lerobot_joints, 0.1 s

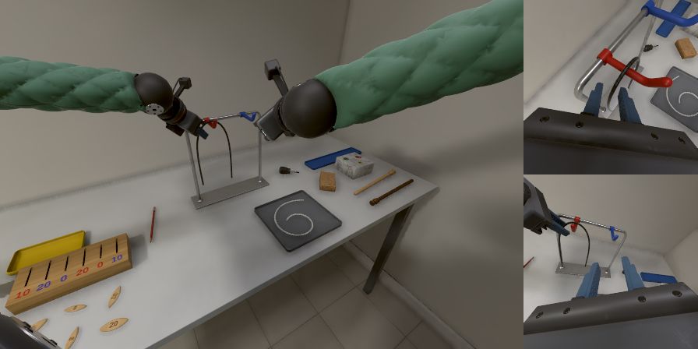R joints 131 16 -110 124 -144 48 -106, 631 241 379, 70 63 -35, 70 -50 51, 38. L joints 4 112 1 131 70 -50 43, 656 480 293, 71 5 -70, -14 -97 -22, 28. Torso joints 618. Camera 142 42 549, 77 34 -54, 40 -91 0
{"right_j1.pos": 130.8, "right_j2.pos": 15.5, "right_j3.pos": -110.2, "right_j4.pos": 124.2, "right_j5.pos": -144.4, "right_j6.pos": 48.3, "right_j7.pos": -105.5, "right_grip.pos": 34, "left_j1.pos": 4.4, "left_j2.pos": 111.5, "left_j3.pos": 0.7, "left_j4.pos": 131.2, "left_j5.pos": 69.8, "left_j6.pos": -50.2, "left_j7.pos": 43.1, "left_grip.pos": 25, "t1.pos": 618.4}

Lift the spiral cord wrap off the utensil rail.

{"right_j1.pos": 130.8, "right_j2.pos": 15.5, "right_j3.pos": -110.2, "right_j4.pos": 124.2, "right_j5.pos": -144.4, "right_j6.pos": 48.3, "right_j7.pos": -105.5, "right_grip.pos": 34, "left_j1.pos": 4.1, "left_j2.pos": 111.5, "left_j3.pos": 0.8, "left_j4.pos": 131.2, "left_j5.pos": 69.8, "left_j6.pos": -50.2, "left_j7.pos": 43.2, "left_grip.pos": 0, "t1.pos": 618.4}
